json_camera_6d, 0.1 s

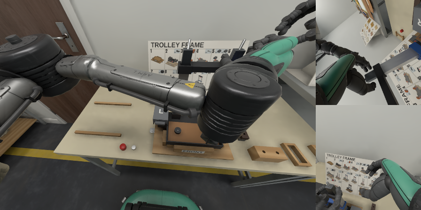R 310 -167 244, -54 39 74, 14 -83 54, 44, tips 15 17 124, 24 76 125, 6 76 125, -10 40 66, -21 39 59. L 194 -116 255, 8 -68 73, -100 -3 8, 38, tips 15 -20 125, 24 -73 125, 7 -74 126, -10 -41 63, -22 -39 58. Base. Head 5 35. Camera 1194, -2 -66 -75
{"right": {"position": [0.310, -0.167, 0.244], "rotation": [-0.829, -0.400, -0.390, 0.144, -0.828, 0.542], "gripper": 0.044, "thumb": [0.015, 0.017, 0.124], "index": [0.024, 0.076, 0.125], "middle": [0.006, 0.076, 0.125], "ring": [-0.010, 0.040, 0.066], "little": [-0.021, 0.039, 0.059]}, "left": {"position": [0.194, -0.116, 0.255], "rotation": [0.033, 0.733, 0.679, -0.997, -0.028, 0.078], "gripper": 0.038, "thumb": [0.015, -0.020, 0.125], "index": [0.024, -0.073, 0.125], "middle": [0.007, -0.074, 0.126], "ring": [-0.010, -0.041, 0.063], "little": [-0.022, -0.039, 0.058]}, "base": [0.000, 0.000, 0.000], "head": [0.089, 0.604]}

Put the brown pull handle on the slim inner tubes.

{"right": {"position": [0.309, -0.167, 0.244], "rotation": [-0.829, -0.400, -0.390, 0.144, -0.828, 0.542], "gripper": 0.044, "thumb": [0.015, 0.017, 0.124], "index": [0.024, 0.076, 0.125], "middle": [0.006, 0.076, 0.125], "ring": [-0.010, 0.041, 0.065], "little": [-0.021, 0.039, 0.060]}, "left": {"position": [0.192, -0.111, 0.244], "rotation": [0.033, 0.733, 0.679, -0.996, -0.028, 0.079], "gripper": 0.038, "thumb": [0.015, -0.020, 0.125], "index": [0.024, -0.073, 0.125], "middle": [0.007, -0.074, 0.126], "ring": [-0.010, -0.041, 0.064], "little": [-0.021, -0.039, 0.058]}, "base": [0.000, 0.000, 0.000], "head": [0.088, 0.604]}
